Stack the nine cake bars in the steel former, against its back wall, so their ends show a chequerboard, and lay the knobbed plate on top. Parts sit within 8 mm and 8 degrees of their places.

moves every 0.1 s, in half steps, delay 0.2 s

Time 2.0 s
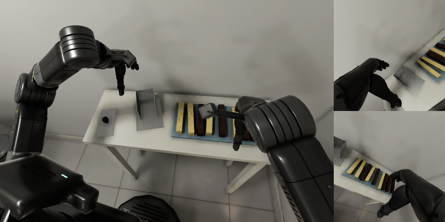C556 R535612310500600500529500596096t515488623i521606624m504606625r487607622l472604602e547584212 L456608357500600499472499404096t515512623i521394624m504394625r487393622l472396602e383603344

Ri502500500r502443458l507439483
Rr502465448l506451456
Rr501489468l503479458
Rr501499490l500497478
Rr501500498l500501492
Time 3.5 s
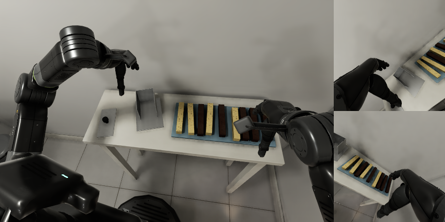C556 R550611304502600503519496598096t515488623i523606624m506606625r490540566l478539559e551592208 L456608357500600499472499404096t515512623i521394624m504394625r487393622l472396602e383603344

R586532472506466493500e534584497
R583546478505462491500e534584511
R575556491506456490500e534590521
R564564505507452488500e532586534
R551568520508446485500e530580550
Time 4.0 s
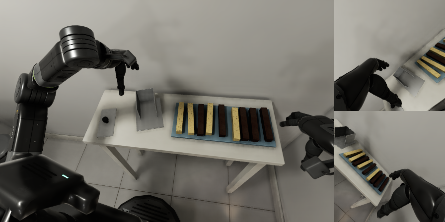C556 R574621298505599511486490599096t515488623i523606624m506606625r490540566l478539559e561617207 L456608357500600499471499404096t515512623i521394624m504394625r487393622l472396602e383603344

R538570533508442483500
R524568546511440481500e525570570
R510564559513438481500e516554572
R499552567514438478500e512536576
R488540572514440478500e508530582
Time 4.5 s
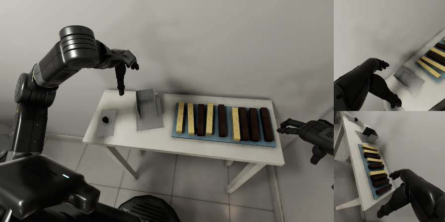C556 R583637306509597522444487582096t515488623i523606624m506606625r490540566l478539559e567633219 L456608357500600499472499404096t515512623i521394624m504394625r487393622l472396602e383603344

R481532571514442478500e504520578
R475522569515446480500e500512575
R473514564516452482500e497508568
R473506555514460482500e495504560
R474502543510466484500e495500549
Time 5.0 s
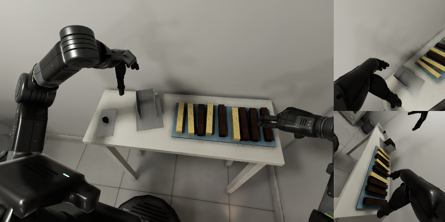C556 R580646325510591539410492542096t515488623i523606624m506606625r490540566l478539559e568640238 L456609357500600499472499404096t515512623i521394624m504394625r487393622l472396602e383603344

R479500534507472488500e494498538
R484498523507480492500e497496526
R490496511505490496500
hold
R497496499
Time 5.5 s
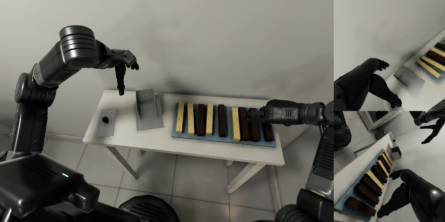C556 R575647335509587549402500518096t515488623i523606624m506606625r490540566l478539559e567640250 L456609357500600499472499404096t515512623i521394624m504394625r487393622l472396602e383603344

hold
hold
R497498499
hold
R496496497
R494494496
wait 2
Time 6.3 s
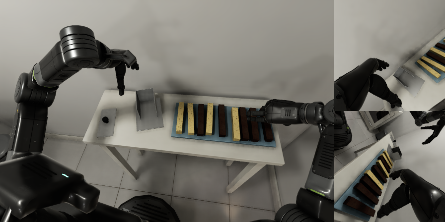C556 R575647335509587549402500518096t515488623i523606624m506606625r490540566l478539559e567640250 L456608357500600499472499404096t515512623i521394624m504394625r487393622l472396602e383603344

hold
R499508498t500504501i500493501m500496500 L497482499e497484493
R499518498t500509501i500488501m500491500 L497464499e494462483
R499522498t500511501i500486500m500488500 L496442497e493438470
R498522496t500513500i501488500m500488500 L496430497e493426461
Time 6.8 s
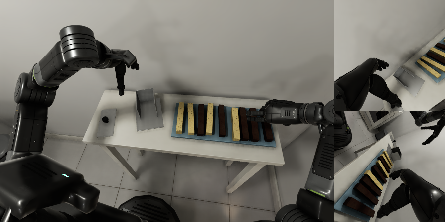C556 R574647335509587549402500518096t515489623i523603625m506605625r490540566l478539559e567640250 L456608357500600499471499404096t515512623i521394624m504394625r487393622l472396602e383602344

R496522497t500512500i501488500m500488500 L496420497e498422454
R497524499t500512500i500487500m500488500 L496420497e503426450
R497524499t500513500i500488500m500488500 L496422497e506432448
R497524499t500511500i500489500m500488500 L497428499e511440448
R497522499t500510500i500495500m501488500 L497442499e511454457
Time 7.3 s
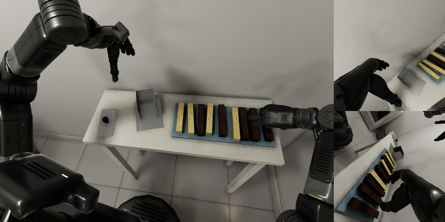C556 R575654335509587549402500518060t515508624i524581625m506586625r490540566l478539559e567642247 L456591357500600499471499404096t515512623i521394624m504394625r487393622l472396602e382585334

R497522499t500508500i500496500m501495500 L495462498e511470472
R497522499t500503500m500496500 L495478498
R497524499t500503500
R499522498t500504499i500497499m500496499r500500499
R499522498t500501500i500499500m500499500r500501500
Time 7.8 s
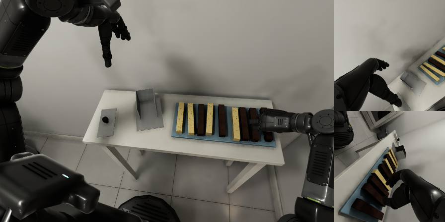C556 R575660335509587549402500518033t515523624i524570625m507571625r490540566l478539559e567644245 L456579357500600499471499404096t515512623i521394624m504394625r487393622l472396602e383575325

R497522499i500501500
R497524499
R497522499
R499522498
R497518499
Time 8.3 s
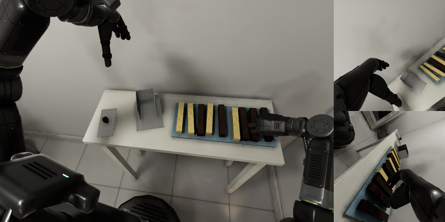C556 R575667335509587549402500518030t515524624i524569625m506569625r490541566l478539559e567646244 L456578357500600500471500404096t515512623i521394624m504394625r487393622l472396602e383575325

R497516499
R497510499
R499504498
hold
hold
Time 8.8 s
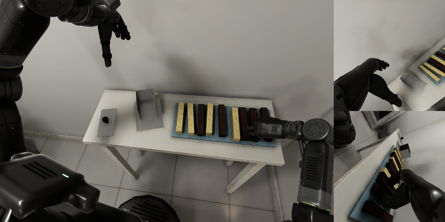C556 R575672335509587549402500518031t515524624i524570625m506569625r490541566l478539559e567648243 L456578357500600500471500404096t515512623i521394624m504394625r487393622l472396602e383575325

R497498499
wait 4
L495496498
hold
hold
hold
R498508496
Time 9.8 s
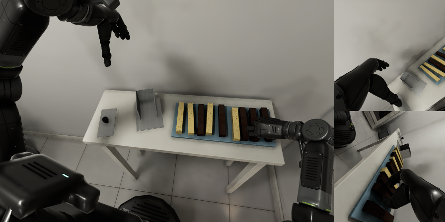C556 R575672335509587549402500518031t515524624i524570625m506569625r490541566l478539559e567648243 L456578357500600500471500404096t515512623i521394624m504394625r487393622l472396602e383575325

R499518494
R499520494
R500514496
R505506497
R514500496
R518498496
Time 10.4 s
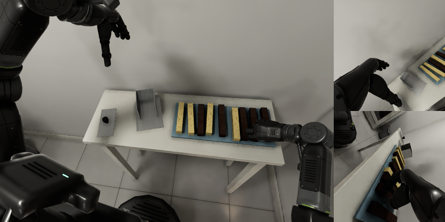C556 R576677334509587549402500518031t515524624i524569625m506569625r490541566l478539559e567649241 L456578357500600500471500404096t515512623i521394624m504394625r487393622l472396602e383575325

R515496495
R509490496500496500500
R508482498500492500500
R534480497500486500500
R558482497500484500500
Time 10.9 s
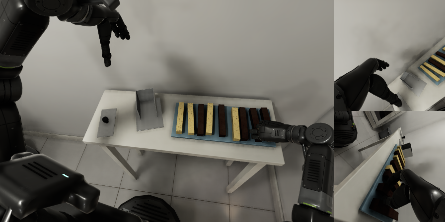C556 R579676333508587549401500516031t515524624i524570625m506569625r490541566l478539559e567649244 L456578357500600500471500404096t515512623i521394624m504394625r487393622l472396602e383575325

R549488497500486500500
R524492500
R506494499
R501494497
hold
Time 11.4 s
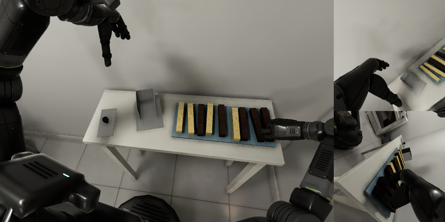C556 R589673333502587550400499506031t515524624i524570625m506569625r490541566l478539559e566646254 L456578357500600499471500404096t515512623i521394624m504394625r487393622l472396602e383575325

hold
hold
hold
R506504499500496500500
R513512498502492499500
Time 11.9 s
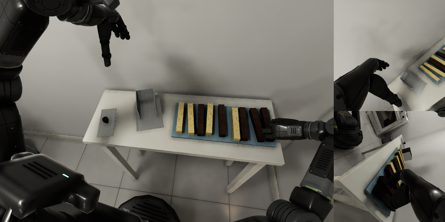C556 R589673333503587550400500506031t515524624i524570625m506569625r490541566l478539559e565646255 L456578357500600500471500404096t515512623i521394624m504394625r487393622l472396602e383575325

R508514498
R501512497499498498500
R490506498
R484502499
R482498500
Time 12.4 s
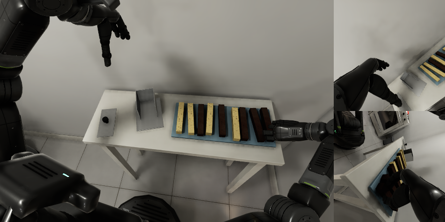C556 R591676333501587550400500503031t515524624i524570625m506569625r490541566l478539559e565646257 L456578357500600499471500404096t515512623i521394624m504394625r487393622l472396602e383575325

R484496499
R490490498500502500500
R490482498500504500500
R464474499502510499500e510496460
R436474501502512499500
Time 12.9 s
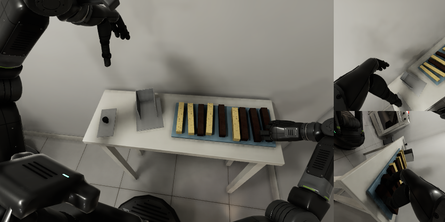C556 R588676333502587550400500504031t515524624i524570625m506569625r490541566l478539559e565647255 L456578357500600499471500404096t515512623i521394624m504394625r487393622l472396602e383575325

R439480498500508500500
R464486499501504502500
L497498499
hold
R499498498
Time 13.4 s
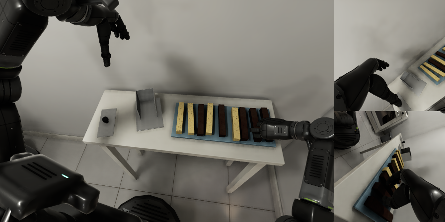C556 R578671334506586550401500510031t515524624i524570625m506569625r490541566l478539559e567647245 L455578357500600500471500404096t515512623i521394624m504394625r487393622l472396602e383575325

hold
hold
hold
R495504498
R491510500
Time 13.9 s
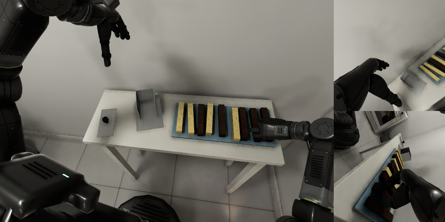C556 R578672334505586550401500510031t515524624i524570625m506569625r490541566l478539559e567647245 L455578357500600500471500404096t515512623i521394624m504394625r487393622l472396602e383575325

R493516499
R495518498t500497500i500503500m500503500
R496518497i500504500m500504500
R497514499t500497500i500503500
R497508499
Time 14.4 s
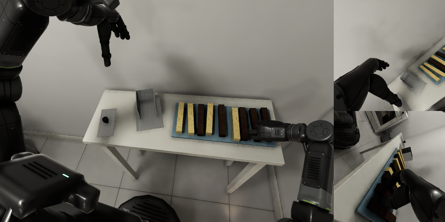C556 R577676333505586550401500510035t515522624i524572625m506572625r490541566l478539559e567649244 L456578357500600499471500404096t515512623i521394624m504394625r487393622l472396602e383575325

R497504499t500504500i500498500m500497500
R497500499t500506500i500496500m500495500
R497502499i500496500m500495500
R497504499t500505500i500496500m500495500
R497506499t500504500i500496500m500495500
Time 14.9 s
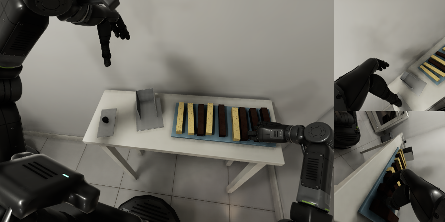C556 R577678334505586550401500510030t515525624i524570625m506569625r490541566l478539559e567649244 L456578357500600500471500404096t515512623i521394624m504394625r487393622l472396602e383575325

R497504499t500504500i500496500m500495500
R497504499t500499500i500496500m500500499
Rt501505499i499498500m500497499
R499502498t502518495i499494498m500491497r500500498l501500498
Rt503529489i498489496m499486495r500500497
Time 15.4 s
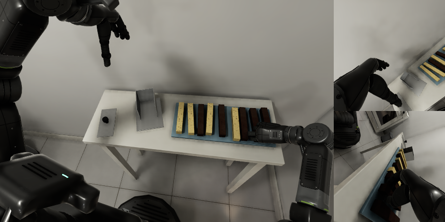C556 R577679334505586550401500510024t515527625i524566625m506566625r490541566l478539559e567650243 L455578357500600500471500404096t515512623i521394624m504394625r487393622l472396602e383575325

Rt504531487i498486495m499485493r500500497l501500497
Rm499484493r500500497
Rt504530488r500500497l501500498
Rr500500497l500500498
R497488499r500500497l500500498
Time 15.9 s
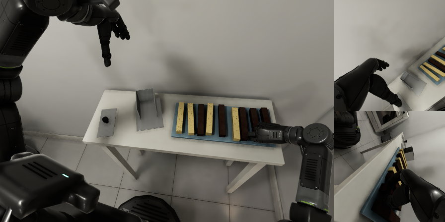C556 R577680334505586550401500510020t515530624i523565625m506565625r490540562l479539556e567650243 L456578357500600499471500404096t515512623i521394624m504394625r487393622l472396602e383575325

R497468499
R496440500r500501497l500501498
R489414501
R469408506
R439422516500496500500t503530488r499501499l500501499
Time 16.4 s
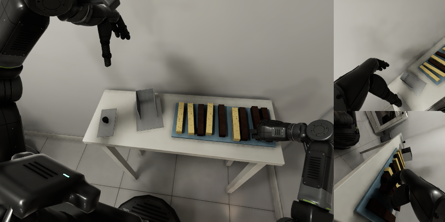C556 R577672334505586550401500510020t515530624i523565625m506565625r490541558l479540553e567648244 L456578357500600499471500404096t515512623i521394624m504394625r487393622l472396602e383575325

R414446523500492500500e500490518
R397466529500492500500e499496516
R392480529502492499500r500501499l500501499
R390484530503492501500
R390484530503492501500
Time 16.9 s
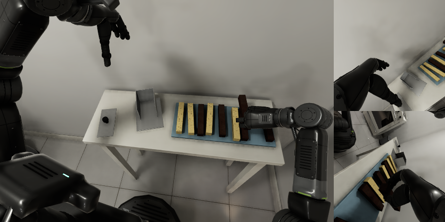C556 R559658339503587550400500506020t515530624i523565625m506565625r490542557l478541552e567645249 L455578357500600499471499404096t515512623i521394624m504394625r487393622l472396602e383575325

R392484529501492502500
R390484530501490502500
R390484530503492501500e485502552
R390482530503492501500e483500552
R391482527503492501500
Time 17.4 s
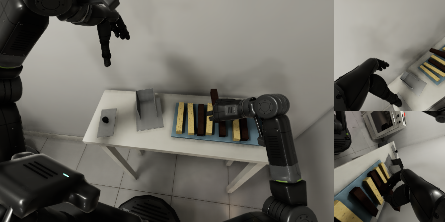C556 R532655346499586551400500498020t515530624i523565625m506565625r490543556l478542551e564648258 L456578357500600500471500404096t515512623i521394624m504394625r487393622l472396602e384575325

R390484530502492499500
R390484530502492499500
R389484528503492501500
R390486525503490501500
R389488522e461492563
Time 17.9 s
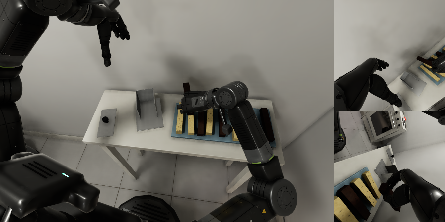C556 R505651354496586552400500492020t515530624i523565625m506565625r490543556l478542551e558648273 L455578357500600499471500404096t515512623i521394624m504394625r487393622l472396602e384575325

R388490516500494500500e459490559
R389494508e459492553
R393498502e459496548
R413500499
R441500497
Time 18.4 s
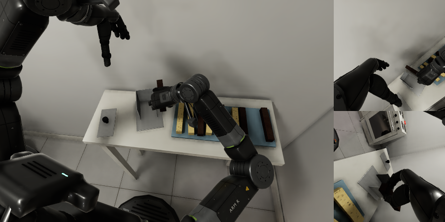C556 R477650358493586551401500487020t515530624i523565625m506565625r490543556l478542551e548646289 L455578357500600500471500404096t515512623i521394624m504394625r487393622l472396602e384574325

R467498496503500501500
R483498497t502530488
R492498497
hold
hold
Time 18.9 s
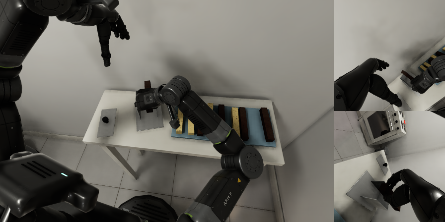C556 R466650358493585552401500487020t515530624i523565625m506565625r490543556l478542551e542645295 L455578357500600499471500404096t515512623i521394624m504394625r487393622l472396602e384574325

hold
R501514497
R502534499500498500500
R502558499
R502572499
R502578499501498502500
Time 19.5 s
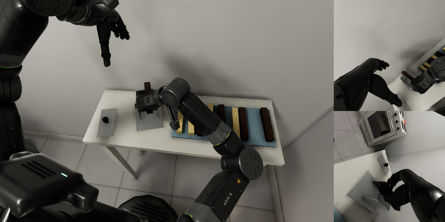C556 R466653358493585552401500487020t514530624i523565625m506565625r490543556l478542551e542647294 L455578357500600500471500404096t515512623i521394624m504394625r487393622l472396602e384574325

R502574499
R504562498502502499500
R504550498502504499500
R502540499500506500500
R503536501
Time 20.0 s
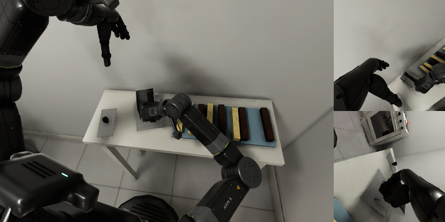C556 R467672358492585552401500486020t514530624i523565625m506565625r490543556l478542551e544658289 L455578357500600499471500404096t515512623i521394624m504394625r487393622l472396602e384574325

R501528502
R500524500t501523492i499490497m500488496
R498514501t501508498i500496499m500496499
R497506504t500499500i500501500m499500500
Rt500499500i500501500m500501500
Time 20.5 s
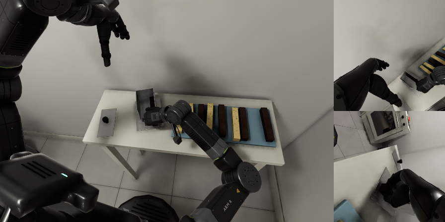C556 R467681359493585552401500488020t514530624i523565625m506565625r490543556l478542551e544663287 L455578357500600500471500404096t515512623i521394624m504394625r487393622l472396602e384574325

R497496499t500499500i500502500m500502500
R498494496t500499500i500503500m500502500
Rt500497499i500504500m500503499
R498496496i500502500
Rt501497500i500499500r500499502l500499502
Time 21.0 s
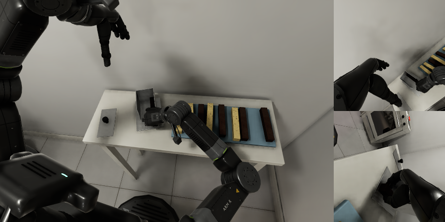C556 R467681359494585552401499489027t514527624i523569625m506568626r490543556l478542551e544663287 L455578357500600499471500404096t515512623i521394624m504394625r487393622l472396602e384574325

Ri500499500r500499504l500499503
Rr500497505l501498506
Ri500501500r500499506l500499504
R499488494t500501500l500500503
R500470487r500501503l500500502e511482499
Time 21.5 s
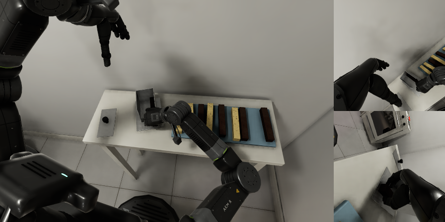C556 R467681359494585552401500489032t515523624i523569625m506570625r490541560l478540554e544663287 L455578357500600499471500404096t515512623i521394624m504394625r487393622l472396602e384574325

R513452476t500502500r500500502l501499503
R536440468500502500500t501506499i500497500m500497500r500500501l501499501
R565446465500504500500t500501500i500500501m500499500r500500501l501499501
R590468471500506500500t500498500r500500501
R606488476497506499500t500497501i500501500
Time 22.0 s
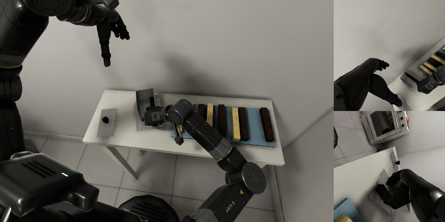C556 R470673355494585552401499489029t515526624i523569625m506569625r490540565l479539559e548659285 L455578357500600499471500404096t515512623i521394624m504394625r487393622l472396602e384575325

R612496480497508499500
R612494480
R610494479499506498500
R608492480499508498500e529480435
R610494479497508499500e525478437
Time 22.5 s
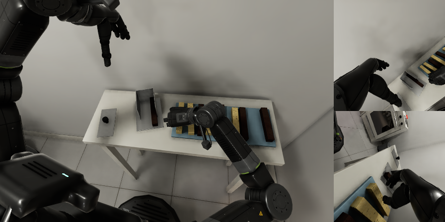C556 R497669349497585552400499494030t515524625i523569625m506569625r490540566l479539560e559656268 L456578357500600499471500404096t515512623i521394624m504394625r487393622l472396602e384575325

R610492481498508501500
R610492481498506501500
R610494479499506498500
R610494479499508498500
R608492480499508498500
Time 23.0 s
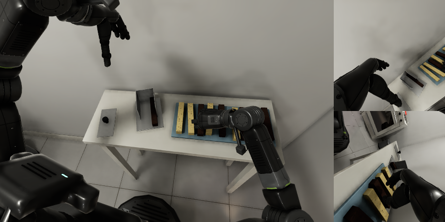C556 R528668344499586551400499501030t515524625i523569625m506569625r490540566l479539560e565651251 L456578357500600500471500404096t515512623i521394624m504394625r487393622l472396602e383574325

R608492480497508499500
R610492479497506499500e505484487
R612492480497506499500e504482494
R610496481499508498500
R608500480499508498500
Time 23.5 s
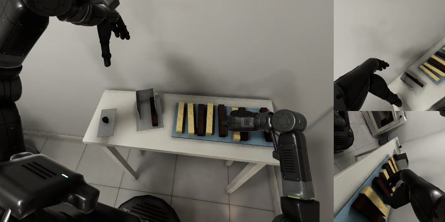C556 R553667340502586550400499506030t515524625i523569625m506569625r490540566l479539560e567648246 L456578357500600500471500404096t515512623i521394624m504394625r487393622l472396602e383575325

R603508480499506498500
R598518482
R580524486
R553520490
R528512493
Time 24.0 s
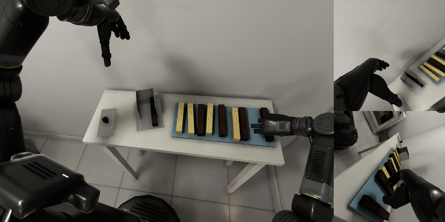C556 R581668335505587550401499511030t515524625i523569625m506569625r490540566l479539560e567646249 L456578357500600500471500404096t515512623i521394624m504394625r487393622l472396602e383575325

R512504497
R504500498
hold
hold
hold
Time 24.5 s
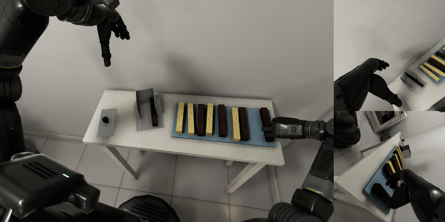C556 R590672334505587550401500511030t515524625i523569625m506569625r490540566l479539560e566646253 L455578357500600500471500404096t515512623i521394624m504394625r487393622l472396602e383575325

R497502499
R496510497
R496516497
R497520499
R497522499
R497520499t500504500i500497500m500498500
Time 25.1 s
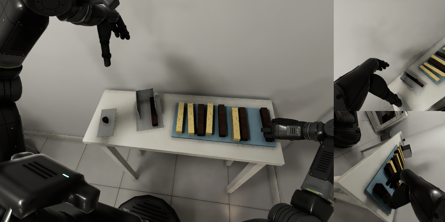C556 R590674334506587549401500511030t515524625i523569625m506569625r490540566l479539560e566647252 L455578357500600500471500404096t515512623i521394624m504394625r487393622l472396602e383575325

R496516497t500506500i500495500m500496500
R497510499t500506500i500495500m500496500
R497506499t500501500i500495500m500496500
Rt501507498i500497499m500498499
Rt502519494i499492497m500493497r500500497l500501498
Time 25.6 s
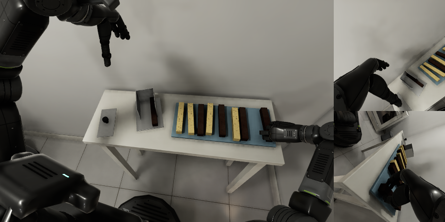C556 R590679334505587550401500511024t515528625i524566626m506566625r490540566l479539560e566649252 L455578357500600500471500404096t515512623i521394624m504394625r487393622l472396602e383575325

Rt504530488i498487495m500488495l501500497
Rt504531487i498486495m499487494r500500497l501500497
Ri498485495m499486494r500500497l501500497
Rt504530488r500500497
Rr500500497l500500498
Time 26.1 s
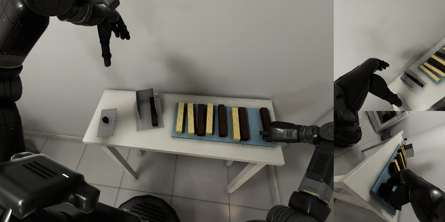C556 R590680334505587550401500511020t515530624i524565625m506565625r490540563l479539557e566649252 L456578357500600499471500404096t515512623i521394624m504394625r487393622l472396602e383575325

Rr500500497l500500498
R497488499
R497470499r500501498l500501498
R496442500
R491414500e503466507
